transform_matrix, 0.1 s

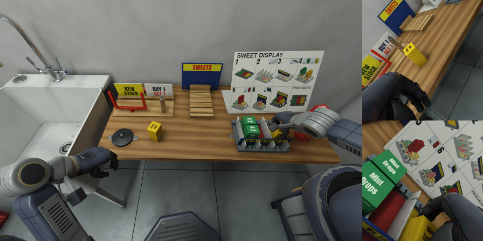R 403 -483 78, -4 -22 -97, 98 -17 0, 39, tips 15 18 124, 24 72 125, 7 72 125, -10 43 56, -22 42 51. L 332 200 102, 0 0 -100, -77 64 0, 14, tips 15 -32 124, 24 -61 126, 7 -60 125, -10 -40 66, -22 -40 59. Base. Camera 106 -13 616, 61 -10 -78, -16 -99 0
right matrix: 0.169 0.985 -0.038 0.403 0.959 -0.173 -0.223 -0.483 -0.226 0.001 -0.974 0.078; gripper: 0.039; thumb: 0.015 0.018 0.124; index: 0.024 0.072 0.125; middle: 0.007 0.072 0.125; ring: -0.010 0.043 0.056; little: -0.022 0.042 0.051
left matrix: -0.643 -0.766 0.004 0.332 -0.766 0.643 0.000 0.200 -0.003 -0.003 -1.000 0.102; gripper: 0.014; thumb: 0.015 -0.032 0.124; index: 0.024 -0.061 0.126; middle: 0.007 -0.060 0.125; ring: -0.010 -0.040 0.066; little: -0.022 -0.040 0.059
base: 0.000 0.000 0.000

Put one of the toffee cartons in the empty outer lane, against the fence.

right gripper: 0.038; thumb: 0.015 0.017 0.124; index: 0.024 0.073 0.125; middle: 0.007 0.073 0.125; little: -0.021 0.042 0.051
left matrix: -0.644 -0.765 0.005 0.332 -0.765 0.644 0.000 0.200 -0.003 -0.004 -1.000 0.102; ring: -0.010 -0.040 0.065; little: -0.021 -0.040 0.059
